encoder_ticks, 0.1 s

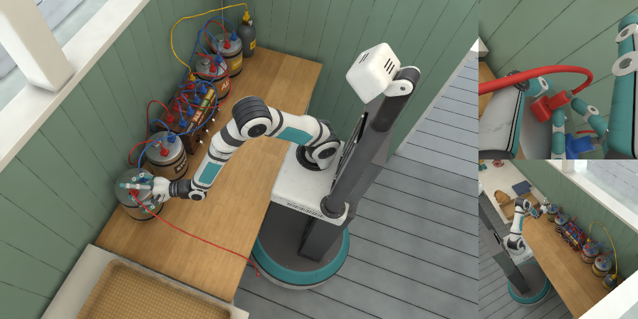R joints -40 43 113 21 -61 83, 654 393 227, 93 36 -11, 36 -93 -2, 35, tips 0 -25 145, 103 -33 138, 15 23 145, -14 20 142, -111 -36 130. Torso joints 667. Base. Camera 63 758 1395, 20 -47 -86, -92 -38 0
1596,2532,3336,2289,1352,2992,35,0,-25,145,103,-33,138,15,23,145,-14,20,142,-111,-36,130,667,0,0,2048

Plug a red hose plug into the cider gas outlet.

1603,2534,3337,2277,1350,2996,46,0,-25,145,103,-33,138,15,23,145,-15,39,148,-112,-36,130,667,0,0,2048
